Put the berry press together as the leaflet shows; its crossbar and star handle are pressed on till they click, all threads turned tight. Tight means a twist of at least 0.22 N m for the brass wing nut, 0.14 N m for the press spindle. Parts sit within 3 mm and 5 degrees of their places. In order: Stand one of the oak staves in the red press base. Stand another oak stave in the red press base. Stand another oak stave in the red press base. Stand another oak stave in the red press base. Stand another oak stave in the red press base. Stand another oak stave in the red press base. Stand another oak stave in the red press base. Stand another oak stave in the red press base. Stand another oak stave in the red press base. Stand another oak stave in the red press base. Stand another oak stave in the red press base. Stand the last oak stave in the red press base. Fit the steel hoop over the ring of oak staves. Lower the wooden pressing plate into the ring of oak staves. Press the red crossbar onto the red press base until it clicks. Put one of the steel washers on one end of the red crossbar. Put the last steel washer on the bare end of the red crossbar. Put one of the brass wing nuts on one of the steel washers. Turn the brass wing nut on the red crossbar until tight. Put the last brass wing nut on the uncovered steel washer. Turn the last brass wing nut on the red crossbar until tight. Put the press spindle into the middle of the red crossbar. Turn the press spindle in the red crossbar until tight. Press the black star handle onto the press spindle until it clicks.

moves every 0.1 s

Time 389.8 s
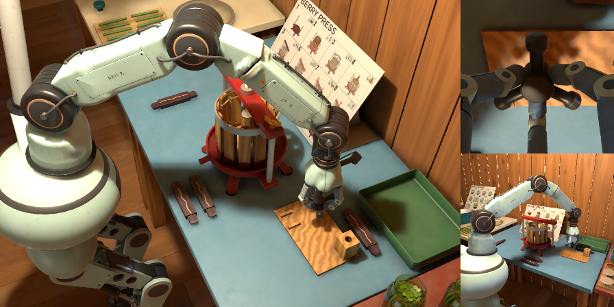C547 R553767458500600500495500400023t500480646i517510646m484510646e482654471

R498484508501498500500
R495466516501497500500
R493455521500496500500t500522488i473484481m527483481
R492453524500495500500
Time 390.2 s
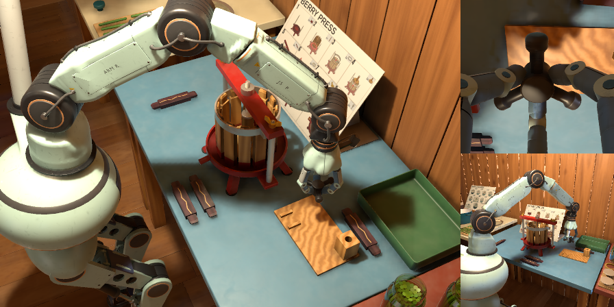C547 R552757462500600500498500400023t500480646i517510646m484510646e477646474

R491451525500495500500t500525486i470482478m530482478
R490450524500495501500t500527484i467481474m533480474
R489449524501495501500t500529482i465480472m535480472
R488450523501495501500
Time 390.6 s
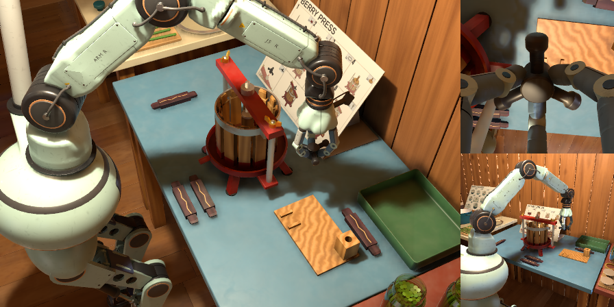C547 R547733474501600500507500400023t500481645i517510645m484509646e467634480

R486452525500494501500
R483456527500493500500
R475465533501492500500
R468474537501490501500
